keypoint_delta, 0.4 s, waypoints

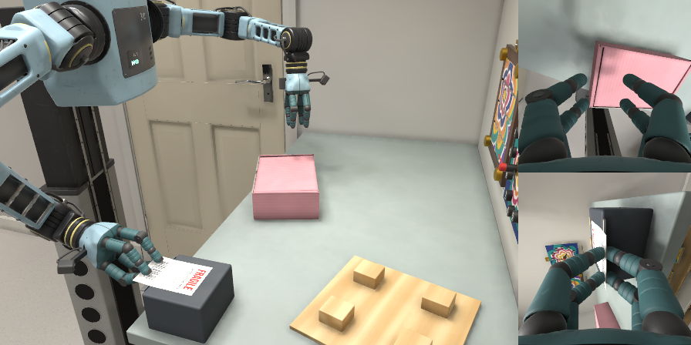R -217 438 601, 90 27 -35, -26 96 10, 0, tips 18 -6 130, 19 6 130, -19 6 129, -19 -6 130. L 92 341 1119, -1 99 -17, 11 -16 -98, 42, tips 19 30 131, 19 -29 131, -19 -29 131, -19 29 131. Base. Camera 517, -2 40 91, 100 5 0

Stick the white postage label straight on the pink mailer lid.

R497491501t500508497i500489494m500489495r500512495 L500500500500501505501499496t500501500i500500500m500500500r500500500 B500500500
